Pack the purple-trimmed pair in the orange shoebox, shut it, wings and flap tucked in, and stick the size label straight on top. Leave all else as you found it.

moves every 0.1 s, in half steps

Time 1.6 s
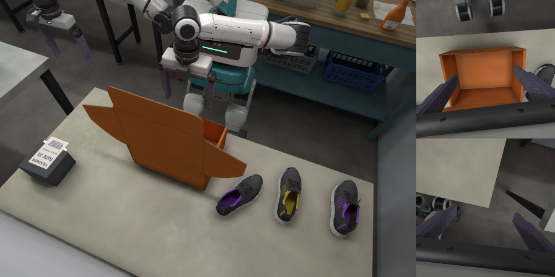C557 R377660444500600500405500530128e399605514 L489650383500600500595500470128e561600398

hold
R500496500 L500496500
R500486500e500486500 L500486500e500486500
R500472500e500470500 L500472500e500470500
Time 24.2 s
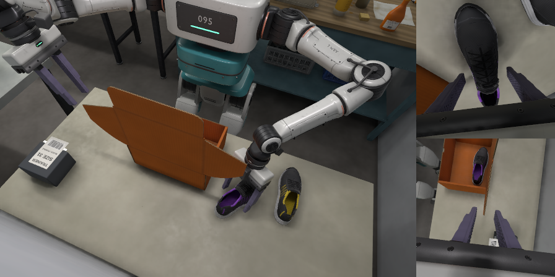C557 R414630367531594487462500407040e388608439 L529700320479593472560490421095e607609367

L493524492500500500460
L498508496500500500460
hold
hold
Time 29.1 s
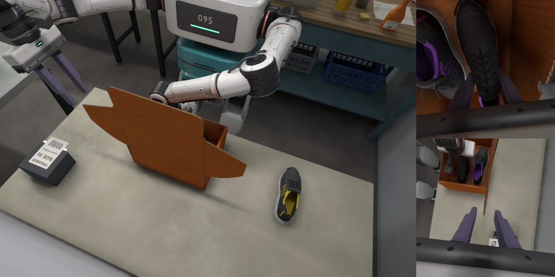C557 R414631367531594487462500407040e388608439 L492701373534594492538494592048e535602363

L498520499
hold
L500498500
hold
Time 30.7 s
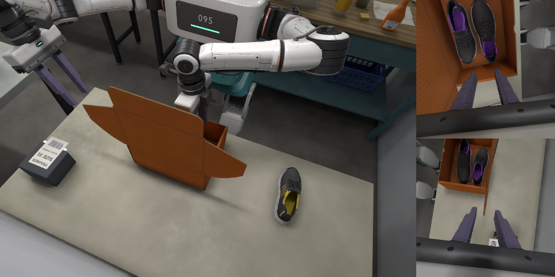C557 R415631367532594487462500407040e388608439 L501655361511599498542497591040e565583361

L567420446505500517500
L566424440506498518500
L567428433505496519500
L564432428506496521500
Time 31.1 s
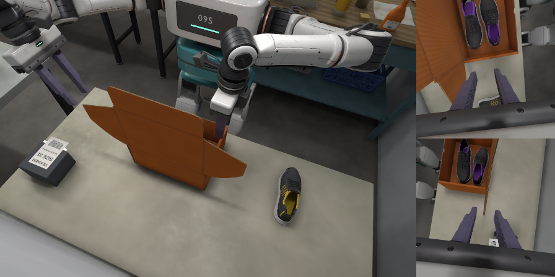C557 R415631367532594487462500407040e388608439 L516638347495600503540500591040e589583365

L559436421506496521500
L552444416508496519500
L545456413508496519500
L532474423506498518500e503506500
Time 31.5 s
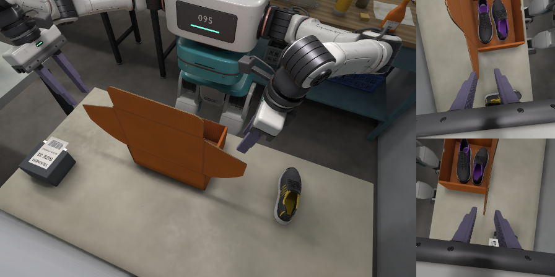C557 R414631368531594487462500407040e388608439 L526628331480598508538500592040e597586367

L518494440506498518500e498506496
L502514463504500514500
L494528482504500511500
L493522492
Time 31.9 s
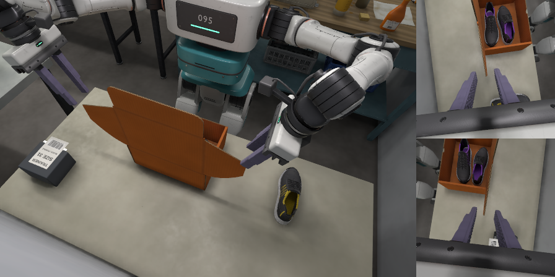C557 R414631367531594487462500407040e388608439 L528630322469594513538500593040e597589366

hold
L499500502500500500500
hold
R501504498 L499504502
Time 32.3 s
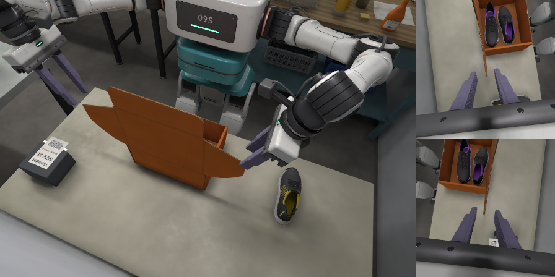C557 R414631367531594487462500407040e388608439 L527631322468594513538500593040e598589365

R511528496e494504511 L489530504
R519554492500498500480e493516512 L481556508500500500480
R520568491e493528512 L478568508
R523570490 L475568508
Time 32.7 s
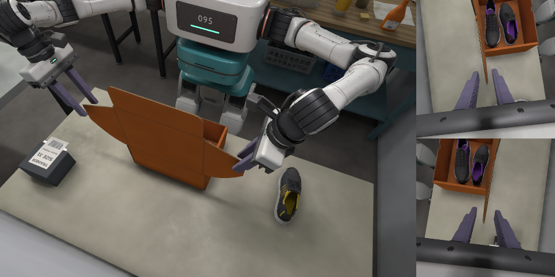C557 R419643366531594487463500407040e387611441 L523643323469594513538500593020e599593365

R520562491 L478562508499500502500
R516550493 L484552507499500502480
R510528498 L491530505
R503508500500500500479
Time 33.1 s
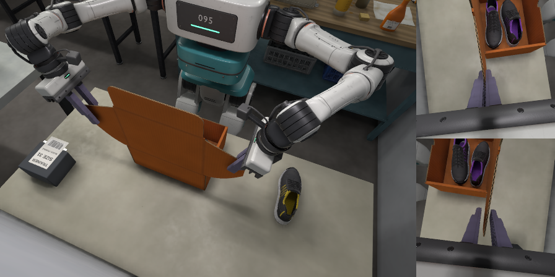C557 R422651365531594487463500407010e387616441 L521650324468594512538501593002e599597364

hold
hold
hold
R500500503500504500500 L497510503500498500500
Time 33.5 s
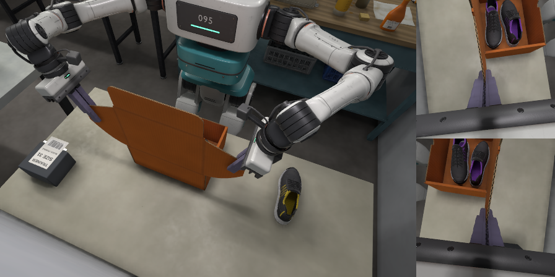C557 R422651365531594487462499407002e387616442 L521650324468594512537501593002e599597364

R506500512500518500500 L500512513500482500500
R511500522501536498500 L504512527501464498500
R519500528501548498500 L504512537501452498500
R523500529501554498500 L503510541503446500500
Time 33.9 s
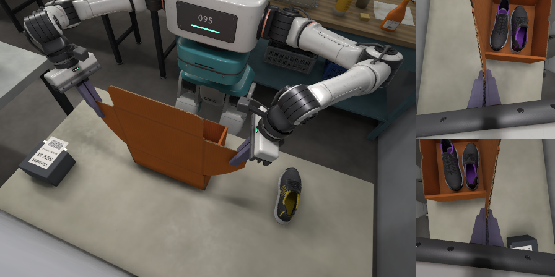C557 R425652370526594477437499422002e383618449 L522650330465594502509501600002e607597368

R526500529501554498500 L499510543503444500500e535490526
R528500525501556498500 L494510542503444500500
R532500521504556498500e495486509 L490510541504444498500
R535498518504556498500e502484491 L489510540504444498500
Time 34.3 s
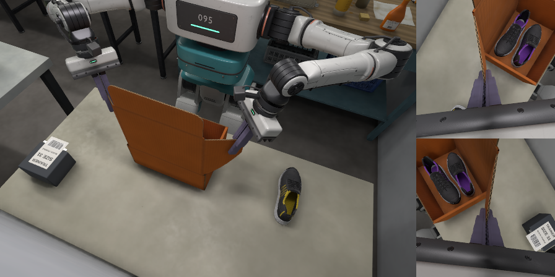C557 R431652376515594468410499456002e381616454 L521651339467593487466501594002e613595373

R537500515504556498500 L484510539504444498500
R537500512503556500500 L481508536504444498500
R539500506504554498500 L478508534504446498500
R540500501504554498500 L475508531504446498500
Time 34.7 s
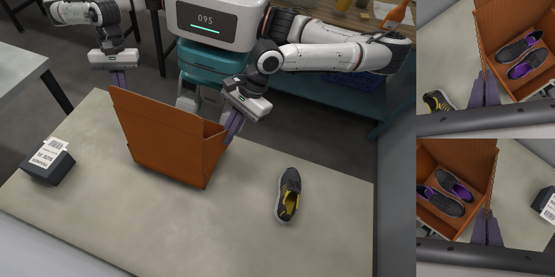C557 R440652378500593465400499498002e384614447 L516651346475593475430500572002e609591372

R541500500501556498500 L470508527504444498500
R539500496503554497500e536470436 L469508526503446497500e429458476
R535500492503546497500e533452450 L471508520503452500500e430462482
R528500491501536498500e529448464 L477508515503462500500e442472486
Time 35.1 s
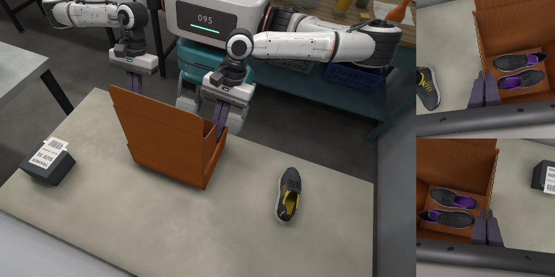C557 R447652377488593466405500533002e391608434 L510651351485593468410500543002e595582367

R517500495503520500500e515468481 L488508508503480500500
hold
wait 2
L500508500
R501500496 L500508497 B498500500
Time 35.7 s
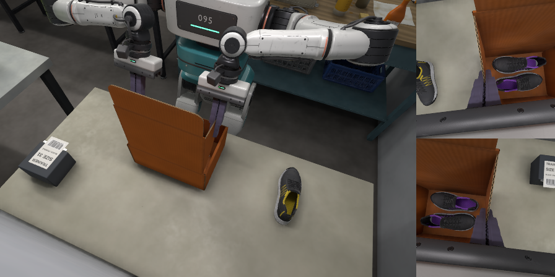C557 R449652376485593467409500541002e393603432 L509651352487593466406500535002e592580367

R501500493 L499508494 B496500499
R500500490 L499508492 B495500498
R497500487 L497508487 B494500497
R495500483 L495508483 B492500497
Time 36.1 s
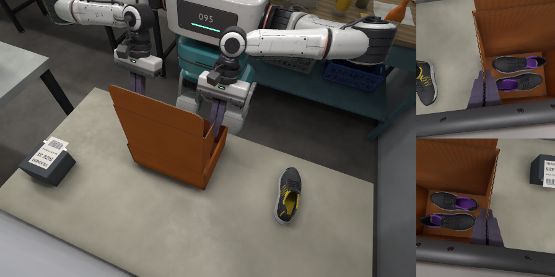C557 R449652376485594468409500541002e394604434 L508651352488593467406500535002e591581368

R495498481501498498500 L494510482503498500500 B490500497
R495500478 L495510481 B489500497
R495498475 L495510478 B488500496
R494498472503500500500 L496508476 B487500495
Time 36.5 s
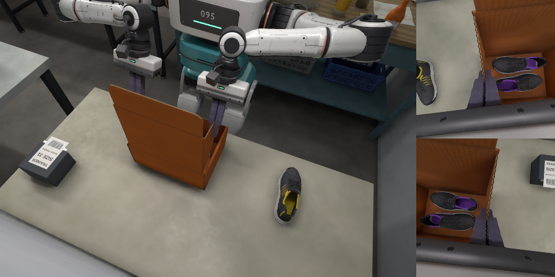C557 R449652377486594468409500541002e397604439 L508651352488593467406500534002e591581371

R494498469 L495508475503500500500 B486500495
R494500469501500498500 L495510475 B485500495
R494500469501498498500 L496510473501500498500 B484500495
R494500469 L494510472 B484500495
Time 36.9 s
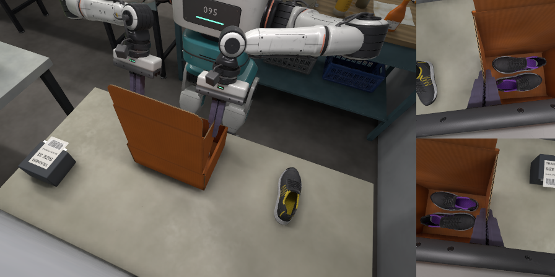C557 R448652377485594468409500541002e401605444 L508651352488593467406500535002e591583375

R495498468 L494508472503500500500 B484500495
R495498468503498500500 L496508473503498500500 B484500495
R495500468 L496510473 B485500495
R495500468 L497510475 B485500495
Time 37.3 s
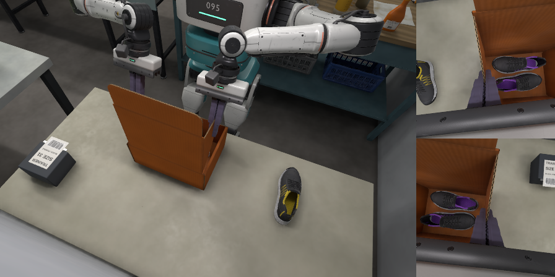C557 R448652377485594468409500541002e405605450 L508651352488593467406500534002e591584380

R495498468501498498500 L497508475503500500500 B485500495
R495498471 L496508476e491500498 B486500496
R499498473 L498508477503498500500 B488500496
R499498476 L499508482 B489500496
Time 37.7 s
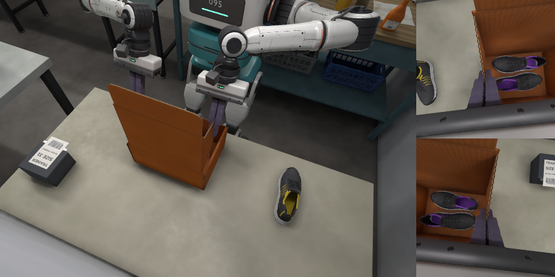C557 R448652377485594468409500541002e410605454 L508651352488594467406500535002e591584384

R498500477501498498500 L499508482 B489500497
R498500480 L500508484 B491500497
R501498483503498500500 L502508488503498500500 B493500497
R501498486e509492492 L502508491 B494500498
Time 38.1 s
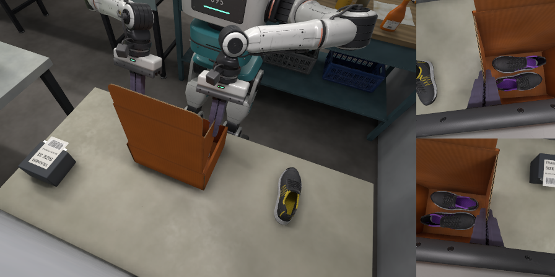C557 R449652377485594468409500541002e414605457 L508651353487594467406500535002e591584387

R503500490e507492495 L502508494 B495500499
R505500494501498498500 L505508497
L506508499
L504508501503498497500
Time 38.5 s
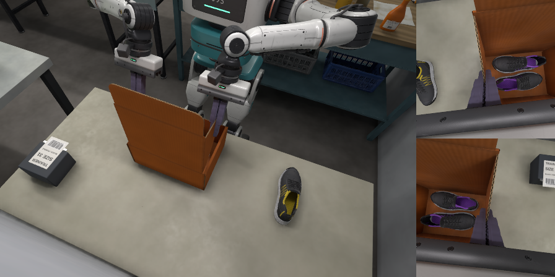C557 R449651377485593468409499541002e415604457 L509651353487593467406499535002e592585388

hold
hold
R502502501499500502500 L502502501497500500500
R505512509488500506500 L505512509488500506500
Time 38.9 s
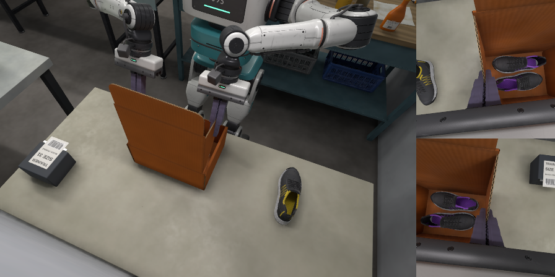C557 R449652377484593467409500541002e415604458 L509651353487593466406499534002e592585388

R508522519477500510500 L509524518477500510500
R510528526471500513500 L511530524471500510500
R508528525471500513500 L511532524470498512500
R508530522471500513500 L511534522471498513500
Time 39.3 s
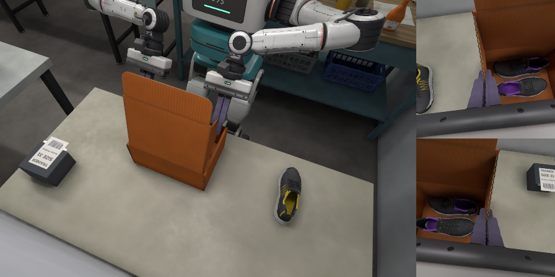C557 R451657382477582447409501541002e408609464 L511657357479582446406498535002e599587388

R508532522473500514500 L509534520473500511500
R508532519474500513500 L509534518474500510500
R506528515478500511500 L506530515477500510524e488522490
R501514508489496507500e496508505 L504518508488500506500e489512494
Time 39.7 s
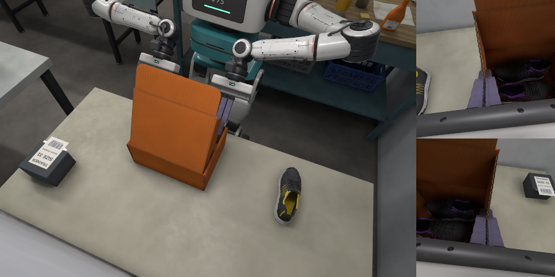C557 R453664386470566431409501541002e406616467 L513664361472566430407497535002e599593387

R497504503499494504500e494492508 L502502507500500500500
L509482518512500494500
R500500500 L519462531522502489500
L524450543530504486500
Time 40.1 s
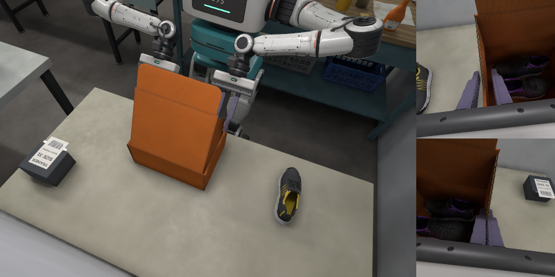C557 R452665386470565430408500539002e406615468 L514662364473569433407498536026e601590388

L525442549534506484500
L525438546528508481500
L525438536519512480531
L524440509509520479500e512470523
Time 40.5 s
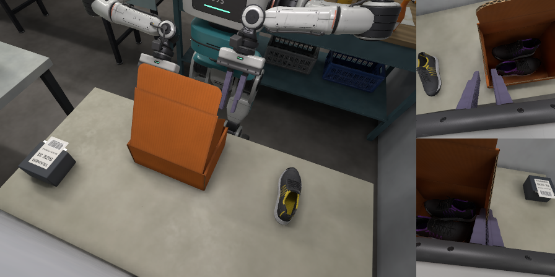C557 R452665386470565430408500539002e406615468 L521647375481586452409503542026e607581394

L522442476500526477500
L519444441496532473500
R500500500 L517444416494536472500
L509442407495538471500
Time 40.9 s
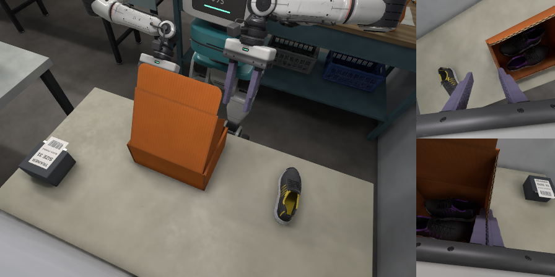C557 R452665386470565430408499539002e406615468 L525634364487588455424520562057e609579396

L496440409497542469500
L474444425498548470500
L454450445500550474500
L431460470502554476500
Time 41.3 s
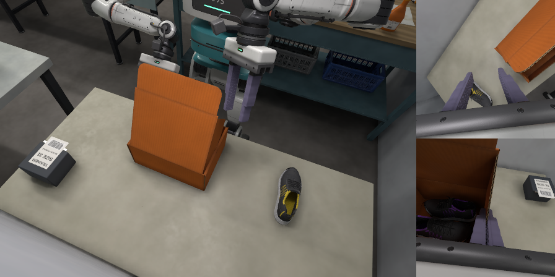C557 R452665386470565430408499539002e406615468 L520622348491591459456533584057e597575394

L414470492503556477500e404474494
L402482513505556478500
L398490528506558479500
L402498539509558482500
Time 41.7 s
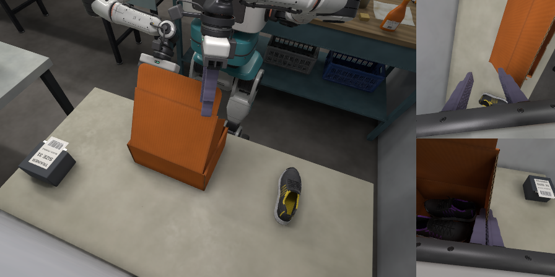C557 R452665386470565430408499538002e406615468 L499617350491594468502532595057e575571393

L411502543510554485500
L430506539506542489500
L450504529505530494500
L475502515503516497500
